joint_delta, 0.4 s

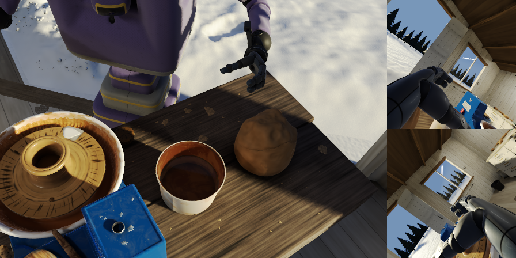R joints 27 29 -2 115 -93 44 -121, 529 -183 331, 5 99 14, 100 -5 0, 83, tips 17 -11 104, 26 92 107, 7 92 107. L joints -45 26 43 138 118 -8 6, 351 414 239, 78 -62 -8, -62 -74 -27, 83, tips 17 11 104, 26 -92 107, 7 -92 107. Torso joints 300. Camera 1007 399 855, -60 -7 -80, -23 97 8

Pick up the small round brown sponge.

R501500500501500500501500 L475716235511558849343500
